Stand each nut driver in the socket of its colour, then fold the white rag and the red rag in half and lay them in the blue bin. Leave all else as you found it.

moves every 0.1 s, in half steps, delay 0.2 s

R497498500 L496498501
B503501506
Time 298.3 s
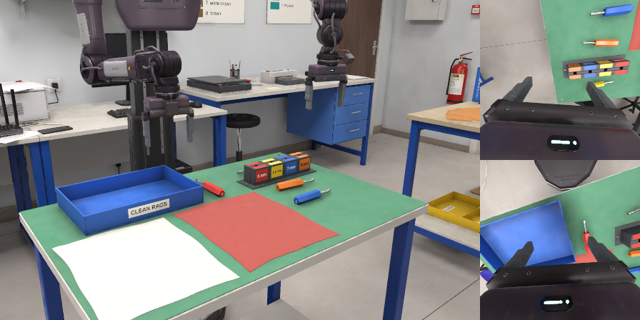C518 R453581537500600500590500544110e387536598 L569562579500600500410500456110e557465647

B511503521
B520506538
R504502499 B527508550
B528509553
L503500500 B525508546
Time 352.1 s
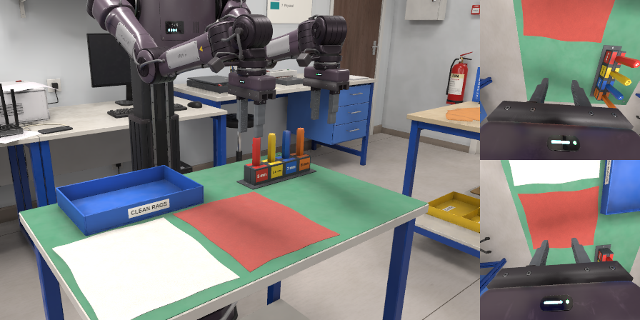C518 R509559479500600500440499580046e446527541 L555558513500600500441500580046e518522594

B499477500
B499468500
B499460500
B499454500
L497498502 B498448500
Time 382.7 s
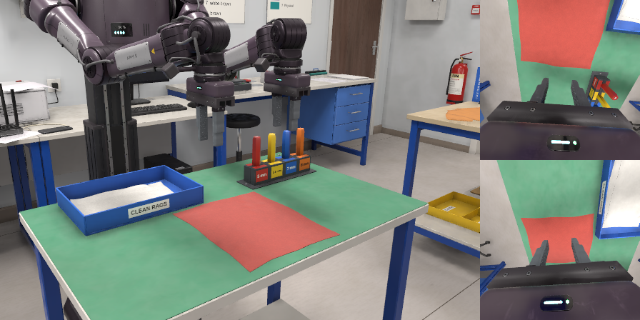C518 R487563467500600500438499578046e417529522 L530563500500600500438500578045e486534577

R497536502e504530495 L498534504e504530495
R497534502e504530495 L497534502e504530495
R497538502e504530495 L498538501e504532495
R497540502e504532495 L499540503e504532495
R497538502e502532496 L498538501e502532496
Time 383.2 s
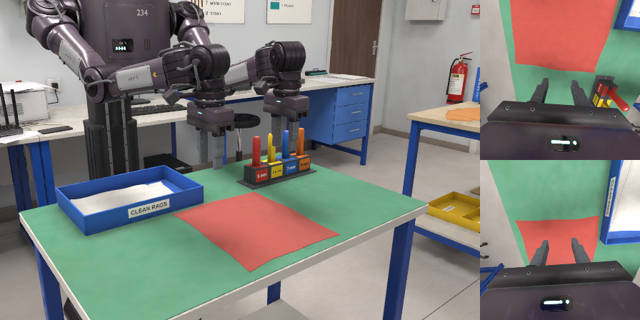C518 R487575467500600500438500578046e417540522 L530575500500600500438500578045e486545577

R497534502e504530495 L497534502e504532495
R497538502e504532495 L497536502e504534495
R498540504e504534495 L497538502e504534495
R498540504e502534496 L498540501e502534496
R498540501e502532496 L499540503e502534496
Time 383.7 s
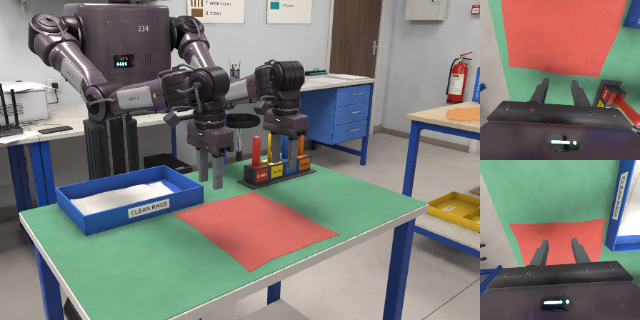C518 R487586467500600500438500578046e417551522 L530586500500600500438500578045e486556577

R498538501e504532495 L498538504e502534496
R497530502e504530495 L497530502e504532495
R497518502e504522495 L498520501e505522494
hold
hold
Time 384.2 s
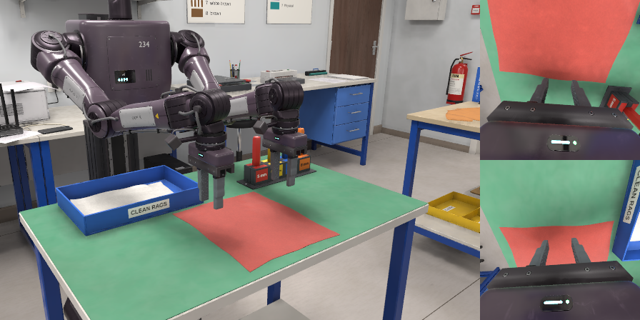C518 R487597467500600501438499578046e417562521 L530596500500600500438500578045e486567576

R497498502
L497500502
hold
R498502501 L498502501
R500510500 L501510502
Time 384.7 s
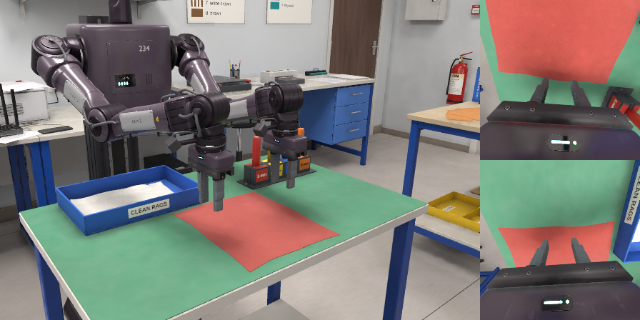C518 R487597467500600500438499578046e417562521 L530597501500600500438500578045e486567576

R503522501 L504522499
R507540500 L508540497500502500500
R513552498500502500500 L511554495
R512554499 L512556497
R507548500 L511546498
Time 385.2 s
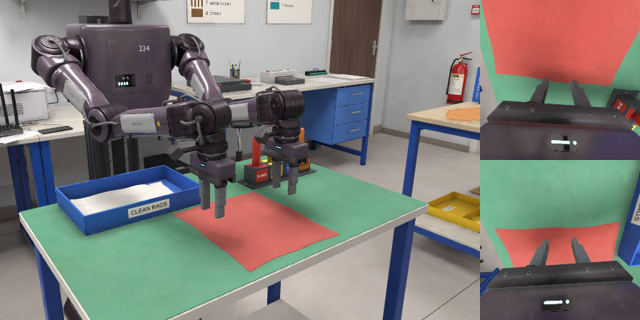C518 R489604466500600501438499579046e418561521 L532604500500600500438500579045e487567577

R503536501499500498500 L504534499
R499522503 L498524501
R495514503 L497516502
R497510502 L497508502500502500500
R495506503 L497506502
